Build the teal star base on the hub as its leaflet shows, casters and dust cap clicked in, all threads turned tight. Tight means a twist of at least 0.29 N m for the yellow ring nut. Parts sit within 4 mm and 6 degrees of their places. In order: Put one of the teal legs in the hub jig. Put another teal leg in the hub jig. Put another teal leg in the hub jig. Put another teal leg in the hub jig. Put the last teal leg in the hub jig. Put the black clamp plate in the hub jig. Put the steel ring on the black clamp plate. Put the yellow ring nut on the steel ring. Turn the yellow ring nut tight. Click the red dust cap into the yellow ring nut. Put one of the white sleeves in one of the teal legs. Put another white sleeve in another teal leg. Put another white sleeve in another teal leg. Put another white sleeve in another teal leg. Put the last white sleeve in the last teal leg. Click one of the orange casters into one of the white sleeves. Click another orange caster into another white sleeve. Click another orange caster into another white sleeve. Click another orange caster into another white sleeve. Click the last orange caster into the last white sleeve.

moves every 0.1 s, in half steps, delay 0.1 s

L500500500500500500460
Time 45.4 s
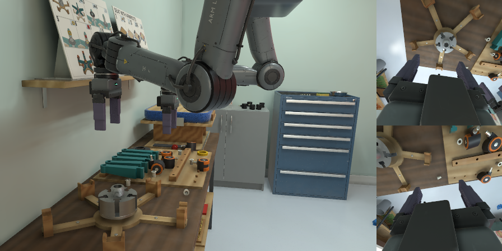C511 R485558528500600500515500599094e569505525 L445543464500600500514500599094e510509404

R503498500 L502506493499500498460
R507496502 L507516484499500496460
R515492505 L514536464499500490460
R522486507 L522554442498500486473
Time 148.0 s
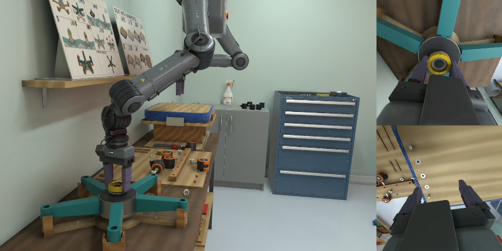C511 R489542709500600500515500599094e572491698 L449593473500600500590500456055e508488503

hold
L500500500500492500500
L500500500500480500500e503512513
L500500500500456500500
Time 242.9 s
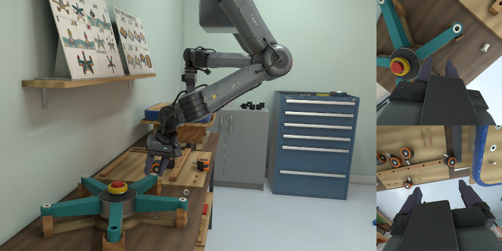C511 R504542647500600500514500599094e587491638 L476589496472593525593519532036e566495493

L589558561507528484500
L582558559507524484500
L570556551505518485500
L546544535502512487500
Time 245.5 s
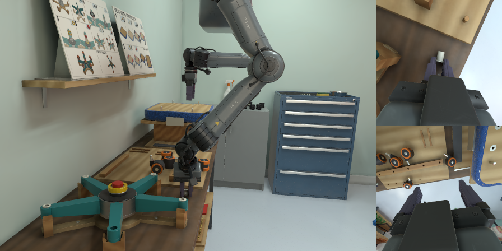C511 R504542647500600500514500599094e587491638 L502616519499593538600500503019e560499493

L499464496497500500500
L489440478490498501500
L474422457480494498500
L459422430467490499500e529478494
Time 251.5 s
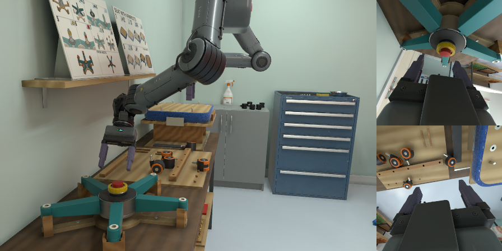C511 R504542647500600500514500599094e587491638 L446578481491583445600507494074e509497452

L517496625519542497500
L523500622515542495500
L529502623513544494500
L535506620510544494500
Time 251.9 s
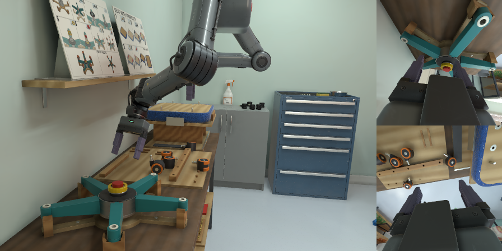C511 R504542647500600500514500599094e587491638 L449577509477590463593508463074e504498456

L539510619508544493500
L542514617505544493500
L547516613502544496500
L551520609500544497500
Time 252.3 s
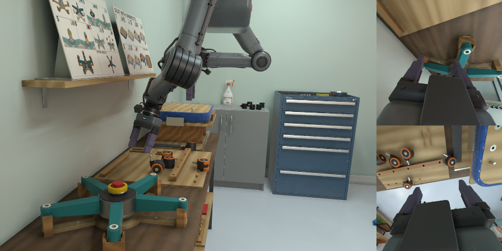C511 R504542647500600500514500599094e587491638 L457579536471593477575507434074e495501465

L555524608499544498500
L559528605497544500500
L559530602494544502500
L562534600493544504500
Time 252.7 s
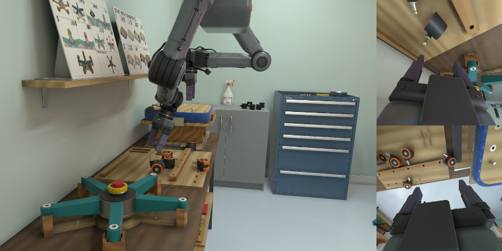C511 R504542647500600500514500599094e587491638 L469584561465593487549506413074e484504483

L566538596494544505500e495502607
L562540584494540508500e506498603
L554540572495536510500
L536532551497526508500
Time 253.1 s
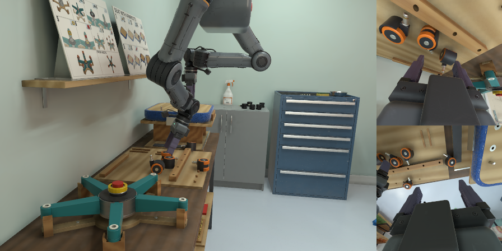C511 R505542647500600500514500599094e587491638 L482593582457590494517502402074e482504507

L519524528498514504500
L506512510498506501500
hold
L500500500
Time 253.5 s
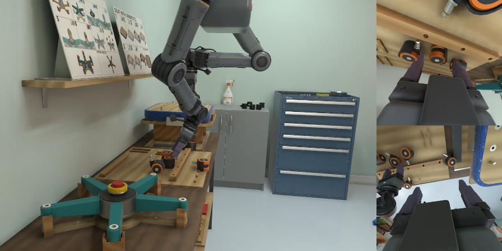C511 R504542647500600500514500599094e587491637 L487598590453588498504500400074e484503519

hold
L500502500
L496510501500500497500
L489520502499502496500
L481530503497502497500
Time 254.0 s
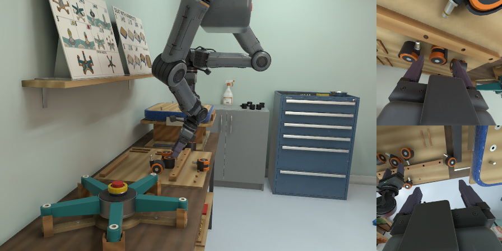C511 R504542647500600500514500599094e587491637 L487599590453589498504500400074e484503519

L480538501
L484534500
L487526498
L493514501
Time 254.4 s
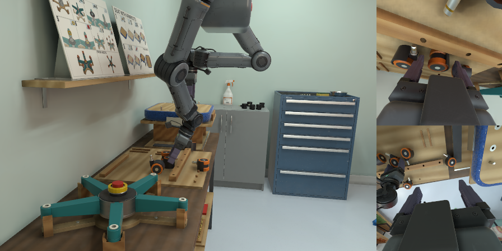C511 R504542647500600500514500599094e587491637 L482606590455589497503498400074e486503522

hold
L500500500
L499500498500500500460
L500500500500500500460
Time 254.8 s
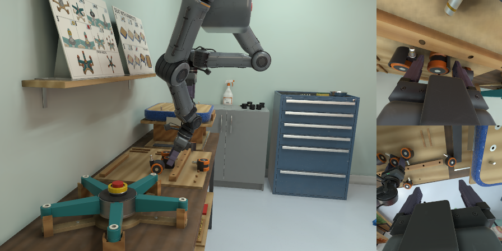C511 R504542647500600500514500599094e587491637 L482608590455589497503499400074e487503523

L500500500500500500460
hold
hold
L500500500500500500460
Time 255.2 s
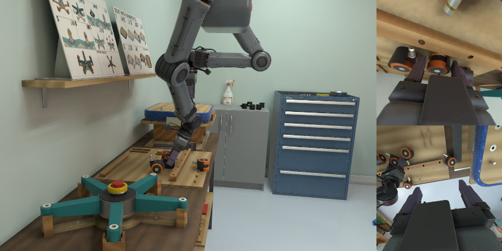C511 R504542647500600500514500599094e587491637 L482608590455589497503499400057e487503523

L500500500500500500490
L500500500500500500490
L500500500500500500490
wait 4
L500484500
L500462497499498498500
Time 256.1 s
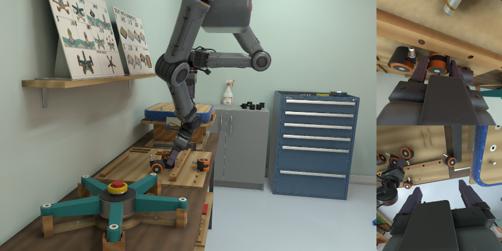C511 R504542647500600500514500599094e587491637 L482608590455589497503499400054e487503523

L498434491499492496500
L496410480501480492500
L489400459503460485500
L482406439506440479500
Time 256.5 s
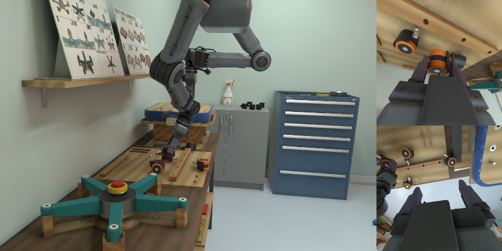C511 R504542647500600500514500599094e587491637 L481591587460592493514499401054e483504513

L479424423512428477500
L478440416516424476500
L478454413521422479500
L478464413524422485500
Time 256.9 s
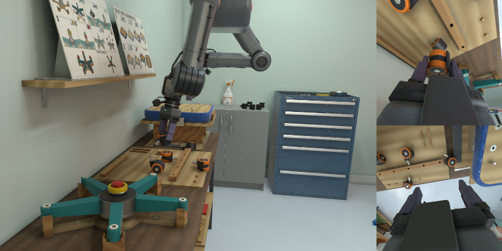C511 R504542647500600500514500599094e587491637 L477575570484598489563502423054e501509491

L478470413528422489500
L478474413530424495500
L477480409531424500500
L473484407532424507500
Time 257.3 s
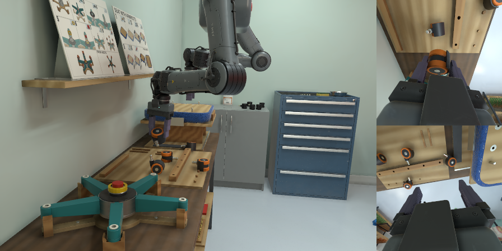C511 R504542647500600500514500599094e587491637 L472569551493600505596508472054e528508478

L472488403530424514500e637452506
L470490397527424519500e627448528
L472494390524424525500e608446528
L471498383520422530500e584446518
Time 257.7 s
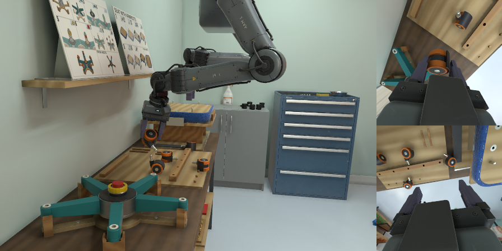C511 R504542647500600500514500599094e587491637 L466566528474595518593519532054e559498482

L470502376514424535500e567452519
L472504372507426536500e551462532
L476508370501428536500e536476548
L480510369496432538500e519492560
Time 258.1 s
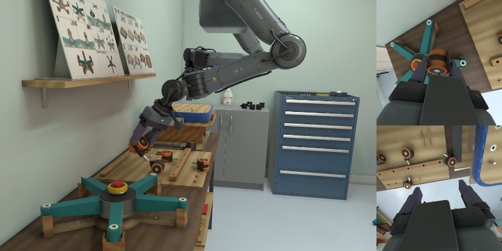C511 R505542647500600500514500599094e587491637 L460566500444583502554534577054e573488487

L483514367489434536500
L489518367485436531500
L490520369481440530500
L493522369475444526500
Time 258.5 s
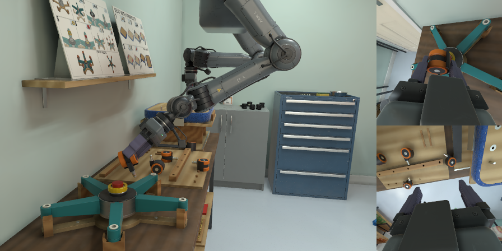C511 R504542647500600500514500599094e587491638 L457569470433565465502550587054e573489499

L496526372474450522500
L494530376475454516500
L492530386476460512500
L489530401479468510500
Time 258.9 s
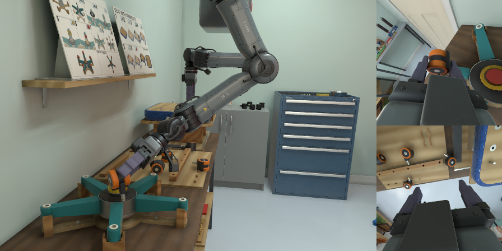C511 R505542647500600500514500599094e587491638 L456574442443545431465563569054e559500506

L489526428485480505500
L489518459493490501500
L494510484
hold
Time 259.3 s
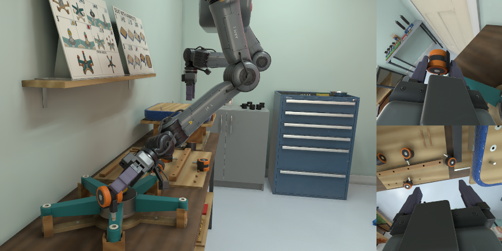C511 R504542647500600500514500599094e587491638 L454579428452536420454567558054e544507504

hold
hold
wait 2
L501508502498500501500
L501516502498500504500
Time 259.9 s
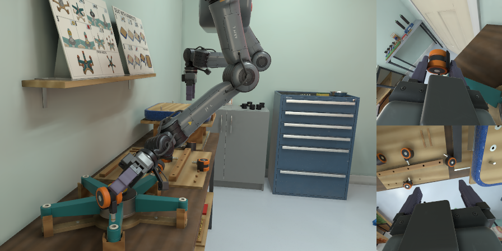C511 R504542647500600500514500599094e587491638 L454579428452536420454567558054e543507504

L501518502498500504500
L500516500
L500512500
L500512500
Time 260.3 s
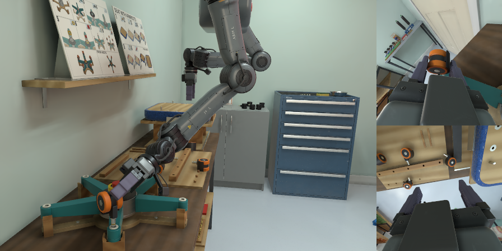C511 R504542647500600500514500599094e587491638 L455583428451534420453567557054e540508504

hold
L500502500
hold
hold
L500510500
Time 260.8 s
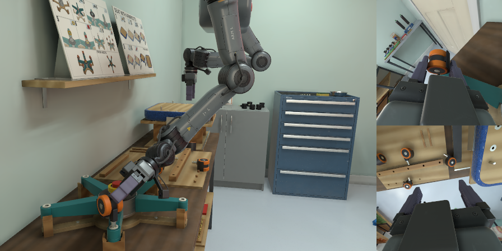C511 R504542647500600500514500599094e587491638 L455584428451534420453567557054e539508504

L500520500500500500525
L500516500
L500506500
hold
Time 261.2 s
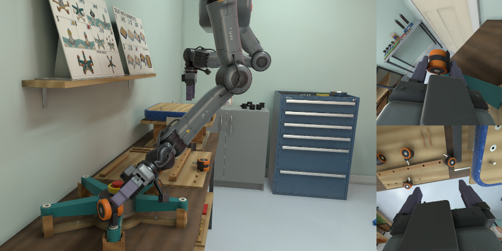C511 R504542647500600500514500599094e587491638 L455587428451534420453567557054e537509503

hold
hold
hold
L500500500507498496500
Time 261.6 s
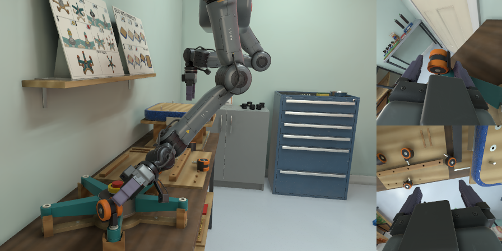C511 R504542647500600500514500599094e587491638 L455587428451534420453567557079e537509503

L500502500519492492500
L500502497538486486500
L500502497554482480500
L502500499563478478500
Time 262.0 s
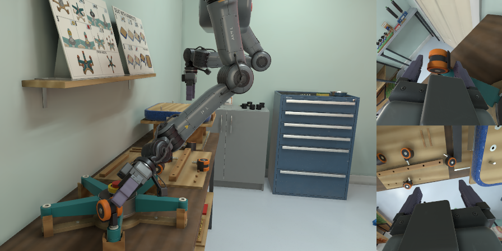C511 R504542647500600500514500599094e587491638 L455588428458549424453560565079e539508504

L500502500567476477500
L498504501569476476500
L500502500569476476500
L502500499567476477500
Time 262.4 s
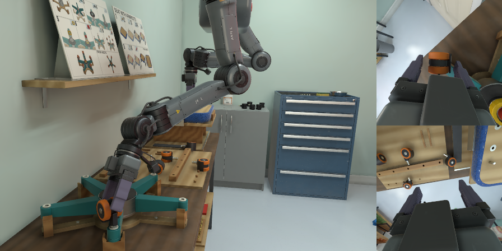C511 R504542647500600500514500599094e587491637 L455588428480586453448531579079e534510501

L503502500563478478500
L500502503547484484500
L500500503531490490460
L503502503515496495460
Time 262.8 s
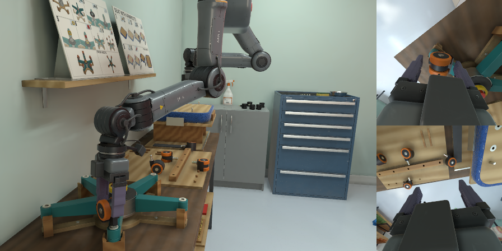C511 R504542647500600500514500599094e587491637 L454588428498600493438504578079e514512497

L500500500504498499460
hold
L500500500500500500460
L500502500500500500460
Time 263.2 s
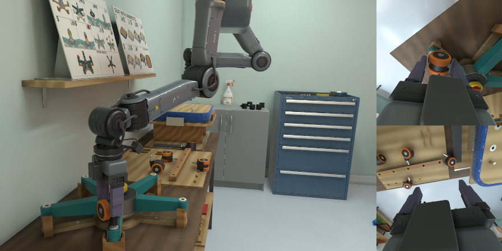C511 R504542647500600500514500599094e587491638 L455588428500600500436500577057e511511496

L500504500500500500490
L500502500500500500490
L501502502500500500490
hold
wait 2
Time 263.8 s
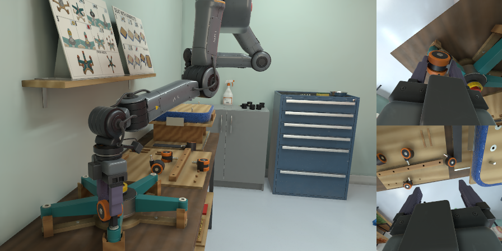C511 R504542647500600500514500599094e587491638 L455588428500600500436500577054e511511496

hold
L501502502500512500500
L503502503500526500500
L507502505500544500500
L510502505500560500500
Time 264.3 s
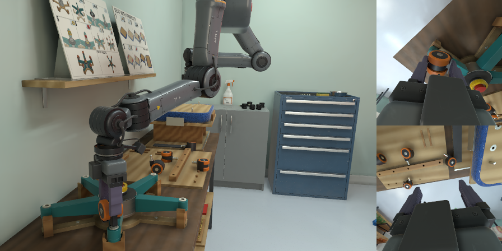C511 R504542647500600500514500599094e587491638 L455588428500600499447500585054e512511496

L510502505501556502500
L507502505503542500500
L503508503502524499500
L501514502500510500500
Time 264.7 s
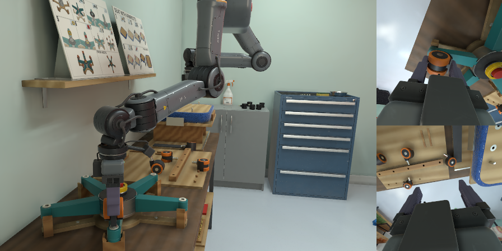C511 R504542647500600500514500599094e587491638 L457588429500600500481500598054e515511495

L501522502
L501528502
L501528502
L501526502
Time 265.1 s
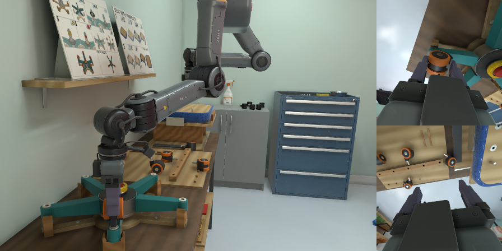C511 R504542647500600500514500599094e587491637 L457588429500600499483501599054e515511495

L501516502
L501506502
L501504502
hold
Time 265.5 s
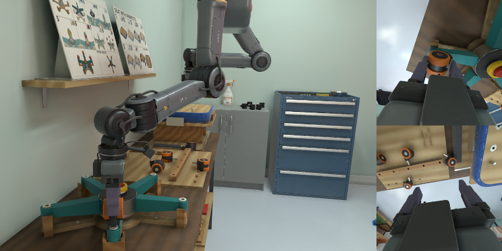C511 R504542647500600500514500599094e587491637 L457588429499600499483501599054e515512495

hold
L500502500
L500498500
L500496500
L500494500
L500494500
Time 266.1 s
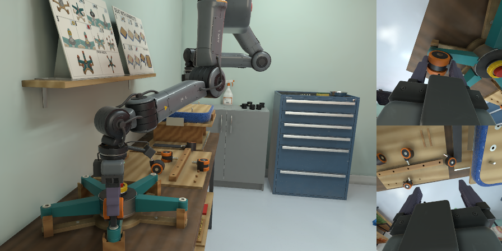C511 R504542647500600500514500599094e587491638 L457588429500600499483501599054e516512495

hold
hold
L500496500504500499517
hold
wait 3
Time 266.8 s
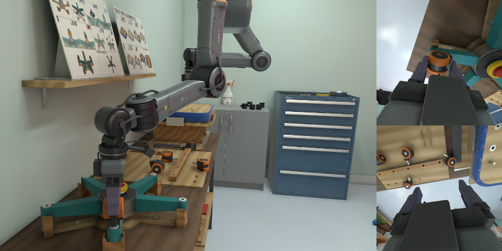C511 R504542647500600500514500599094e587491638 L457588429500600499483501599058e516511495

hold
hold
hold
hold
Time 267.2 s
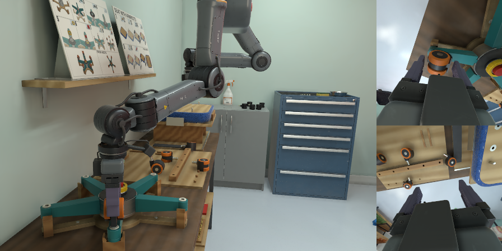C511 R504542647500600500514500599094e587491638 L457587429500600500483500599071e515511495

L500488500
L500472500
L500454500
L500444500
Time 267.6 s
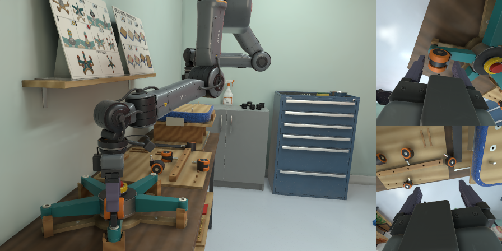C511 R504542647500600500514500599094e587491638 L457583429500600500483500599071e515511496

L500452500
L500466500
L500484500
L500496500
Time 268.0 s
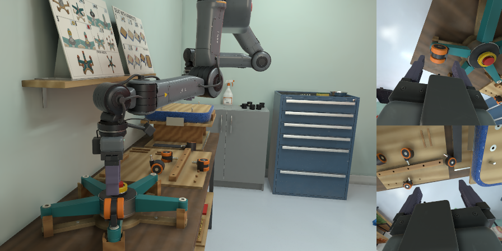C511 R504542647500600500514500599094e587491638 L457573429500600500483500599071e514512498

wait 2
B500497500
B500490500
B500479500
B500469500
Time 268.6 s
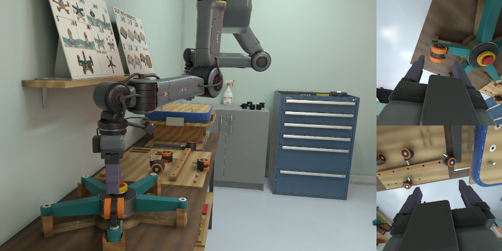C511 R505542648500600500514500599094e587491639 L457573430500600500483500599071e515512500

B500459500
B500451501
B500444501
B500439500
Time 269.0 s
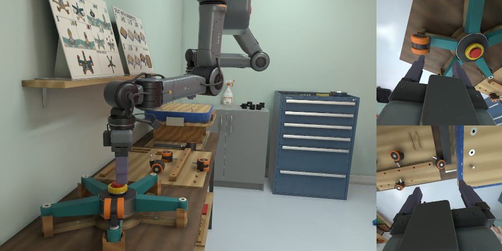C511 R507542666500600500514500599094e589491656 L460573447500600500483500599071e517512517

B499436500
B499435500
B500435501
B500437501
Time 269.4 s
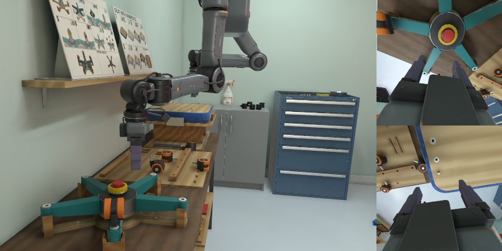C511 R511542694500600500514500599094e594491684 L464573476500600500483500599071e521512545

B500440500
B500446500
B500453500
B500461500
